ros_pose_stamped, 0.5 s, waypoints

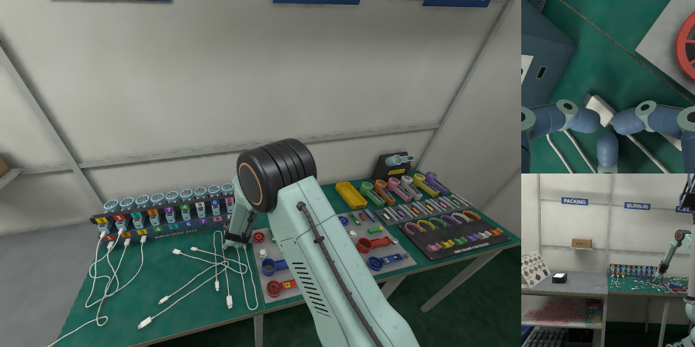R 564 17 13, 53 -10 -84, -83 16 -54, 13, tips 0 -16 131, 12 7 130, -12 6 130. Base. Camera 51 169 731, 71 -38 -59, -47 -88 0
pose: {position: {x: 0.5638, y: 0.0172, z: 0.0128}, orientation: {x: -0.610, y: 0.741, z: -0.215, w: 0.178}}
gripper: {position: 0.0128}
thumb: {thumb_x: 0.0000, thumb_y: -0.0162, thumb_z: 0.1310}
index: {index_x: 0.0119, index_y: 0.0066, index_z: 0.1302}
middle: {middle_x: -0.0117, middle_y: 0.0063, middle_z: 0.1303}
base: {forward: 0.0000, left: 0.0000, turn_left: 0.000}

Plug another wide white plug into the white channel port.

pose: {position: {x: 0.5670, y: 0.0176, z: 0.0017}, orientation: {x: -0.610, y: 0.741, z: -0.216, w: 0.179}}
gripper: {position: 0.0212}
thumb: {thumb_x: 0.0000, thumb_y: -0.0186, thumb_z: 0.1323}
index: {index_x: 0.0161, index_y: 0.0112, index_z: 0.1336}
middle: {middle_x: -0.0162, middle_y: 0.0103, middle_z: 0.1333}
base: {forward: -0.0001, left: 0.0001, turn_left: 0.000}
